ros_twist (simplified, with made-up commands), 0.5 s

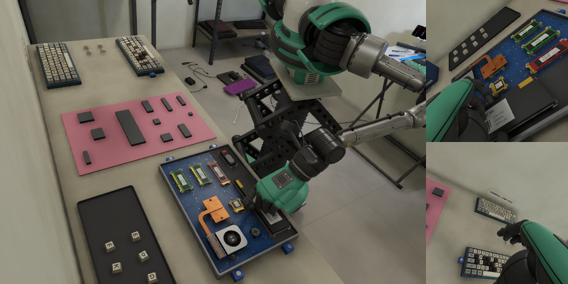R 490 -86 290, 0 0 -100, 100 0 0, 96, tips 15 -12 123, 21 106 124, 4 106 125, -13 107 122, -28 104 102. L 297 542 23, -1 -6 -100, -94 -33 3, 30, tips 16 -16 110, 16 -77 110, 6 -45 63, -10 -42 56, -22 -42 51. Base. Camera 568 937 620, -21 -71 -67, -98 16 14

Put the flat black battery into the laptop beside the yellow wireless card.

right_twist: {linear: {x: 0.000, y: 0.000, z: 0.000}, angular: {x: 0.00, y: 0.00, z: 0.00}}
right_gripper: {position: 0.096}
right_thumb: {thumb_x: 0.000, thumb_y: 0.000, thumb_z: 0.000}
right_index: {index_x: 0.000, index_y: 0.000, index_z: 0.000}
right_middle: {middle_x: 0.000, middle_y: 0.000, middle_z: 0.000}
right_ring: {ring_x: 0.000, ring_y: 0.000, ring_z: 0.000}
right_little: {little_x: 0.000, little_y: 0.000, little_z: 0.000}
left_twist: {linear: {x: -0.001, y: -0.001, z: -0.004}, angular: {x: 0.00, y: 0.00, z: 0.00}}
left_gripper: {position: 0.015}
left_thumb: {thumb_x: -0.001, thumb_y: 0.010, thumb_z: 0.002}
left_index: {index_x: -0.001, index_y: -0.010, index_z: 0.004}
left_middle: {middle_x: 0.000, middle_y: 0.000, middle_z: 0.000}
left_ring: {ring_x: 0.000, ring_y: 0.000, ring_z: 0.000}
left_little: {little_x: 0.000, little_y: 0.000, little_z: 0.000}
cmd_vel: {linear: {x: 0.000, y: 0.000}, angular: {z: 0.000}}
